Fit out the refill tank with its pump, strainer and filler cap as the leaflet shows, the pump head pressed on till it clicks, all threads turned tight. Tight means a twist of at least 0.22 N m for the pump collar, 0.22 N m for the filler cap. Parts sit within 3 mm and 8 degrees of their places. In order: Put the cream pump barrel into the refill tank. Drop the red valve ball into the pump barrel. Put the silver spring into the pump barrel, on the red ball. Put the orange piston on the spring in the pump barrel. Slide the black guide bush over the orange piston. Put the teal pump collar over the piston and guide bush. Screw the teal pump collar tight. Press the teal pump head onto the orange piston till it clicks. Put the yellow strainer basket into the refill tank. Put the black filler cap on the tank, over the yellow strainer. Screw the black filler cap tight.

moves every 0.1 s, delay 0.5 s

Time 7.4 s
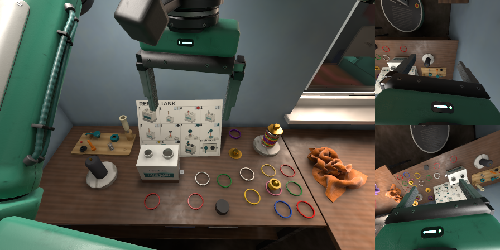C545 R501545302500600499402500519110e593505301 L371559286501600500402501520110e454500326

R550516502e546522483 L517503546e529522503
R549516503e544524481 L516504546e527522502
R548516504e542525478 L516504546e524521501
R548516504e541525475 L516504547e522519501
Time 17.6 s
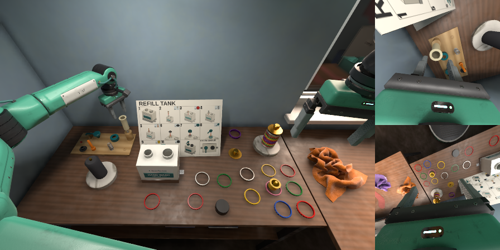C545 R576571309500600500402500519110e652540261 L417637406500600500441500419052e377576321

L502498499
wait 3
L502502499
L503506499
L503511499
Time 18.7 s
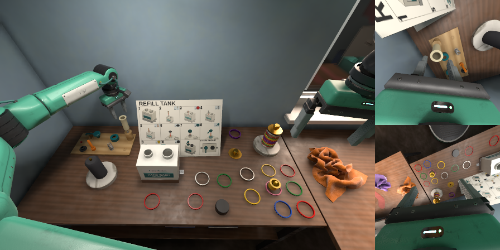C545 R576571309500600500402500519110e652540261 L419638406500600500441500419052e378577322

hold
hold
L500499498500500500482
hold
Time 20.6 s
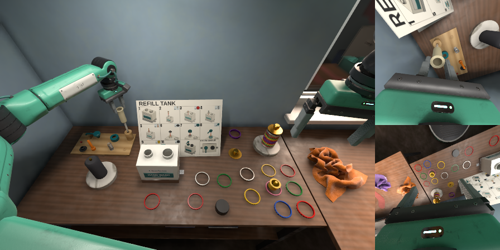C545 R576571309500600500402500519110e652540261 L420624405500600500436500423036e376570322

L524471469499519500500
L527480465499519500500
L529488463500519500500
L531496460499519500500
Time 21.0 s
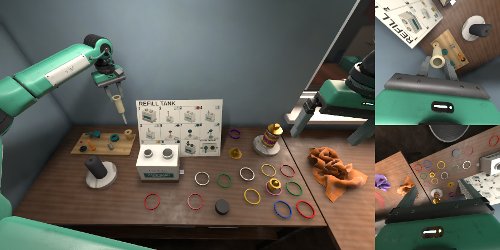C545 R576571309500600500402500519110e652540261 L426603397500600500418500443036e374564320

L532502458499519500500e501500501
L533507457499519499500
L533510458499519499500
L531512461499518499500
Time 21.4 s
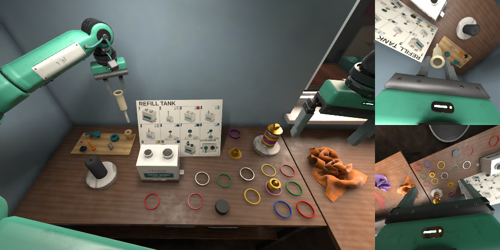C545 R576571309500600500402500519110e652540261 L437592383500600501405500469036e372561319

L526513467500516500500
L517514477500511500500
L509511487499507499500
L504506494
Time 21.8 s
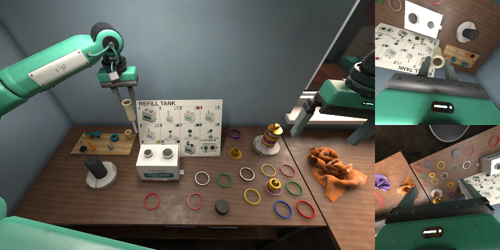C545 R576571310500600500402500519110e652540261 L450593366500600500400500497036e373562320

hold
hold
hold
L499504500
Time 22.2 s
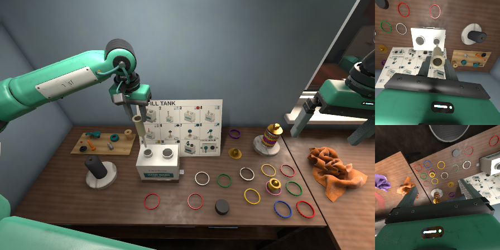C545 R576571310500600500402500519110e652540261 L459599354499600501402499518036e374565321

L498511500
L498521500
L499530500
L499536499
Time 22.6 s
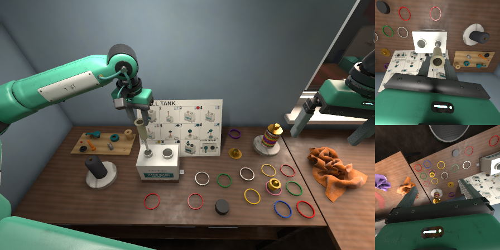C545 R576571310500600500402500519110e652540261 L460600353500600500402500519036e375565321

L499537499
L499535498
L499531498
L500528499e501508499
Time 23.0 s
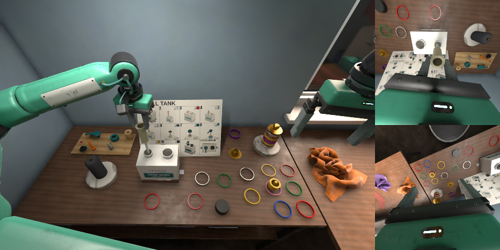C545 R576571310500600500402500519110e652540261 L460609353500600499402500519036e374569320

L500527499
L500526499
L500526498
L500523498
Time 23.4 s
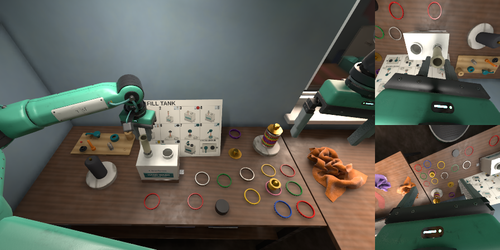C545 R576571310500600500402500519110e652540261 L459625353500600500402500519036e373575318

L500519499
L500513499
L500509499501500500512
L500504499
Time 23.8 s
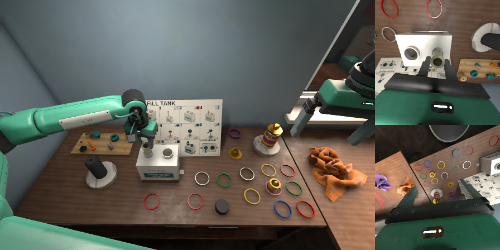C545 R576571310500600500402500519110e652540261 L459637353500600500402500519036e373579317

hold
hold
hold
hold
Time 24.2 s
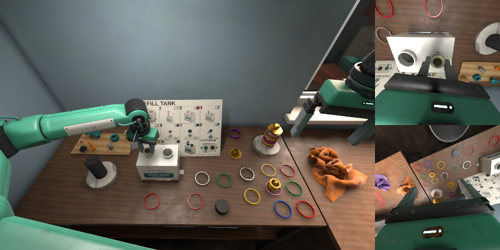C545 R576571310500600500402500519110e652540261 L459643353500600500402500519036e374581317

hold
hold
hold
hold
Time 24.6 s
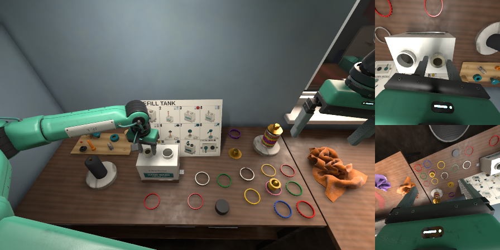C545 R576571310500600500402500519110e652540261 L459644353500600500402500519048e374582317

hold
L500493499
L498487499500499500500
L492481502500496500500
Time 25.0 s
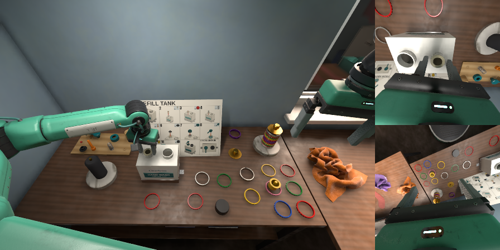C545 R576571310500600500402500519110e652540261 L459644353500600500402500519048e374582317

L483480506500494500500
L469489512500493500500
L458501516500492500478
L452507518500492500500
